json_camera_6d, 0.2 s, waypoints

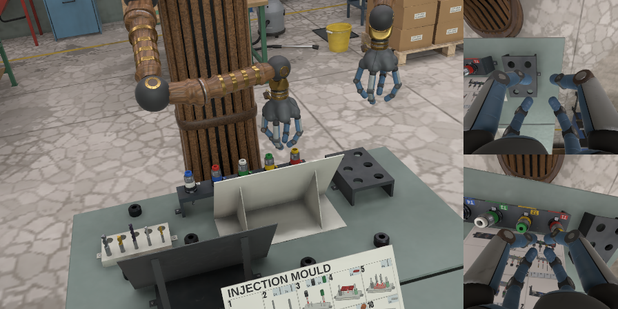R 183 -43 1648, 11 84 53, 92 11 -38, 27, tips 0 -24 177, 23 -1 177, 0 23 177, -23 0 177. L 525 -215 1677, 10 85 52, 52 -49 69, 58, tips 0 39 179, 39 0 179, 0 -38 179, -39 0 178. Base. Camera 1884, -10 -84 -53
{"right": {"position": [0.183, -0.043, 1.648], "rotation": [0.376, -0.526, 0.763, 0.920, 0.113, -0.376], "gripper": 0.027, "thumb": [0.000, -0.024, 0.177], "index": [0.023, -0.001, 0.177], "middle": [0.000, 0.023, 0.177], "ring": [-0.023, 0.000, 0.177]}, "left": {"position": [0.525, -0.215, 1.677], "rotation": [-0.846, -0.205, 0.493, 0.524, -0.493, 0.695], "gripper": 0.058, "thumb": [0.000, 0.039, 0.179], "index": [0.039, 0.000, 0.179], "middle": [0.000, -0.038, 0.179], "ring": [-0.039, 0.000, 0.178]}, "base": [0.000, 0.000, 0.000]}

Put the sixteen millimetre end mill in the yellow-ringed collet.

{"right": {"position": [0.134, -0.024, 1.631], "rotation": [0.392, -0.523, 0.756, 0.914, 0.130, -0.384], "gripper": 0.032, "thumb": [0.000, -0.025, 0.178], "index": [0.026, 0.000, 0.178], "middle": [0.000, 0.026, 0.179], "ring": [-0.026, 0.000, 0.178]}, "left": {"position": [0.524, -0.215, 1.677], "rotation": [-0.846, -0.204, 0.493, 0.524, -0.494, 0.694], "gripper": 0.057, "thumb": [0.000, 0.039, 0.178], "index": [0.038, 0.000, 0.178], "middle": [0.000, -0.038, 0.178], "ring": [-0.038, 0.000, 0.178]}, "base": [0.000, 0.000, 0.000]}
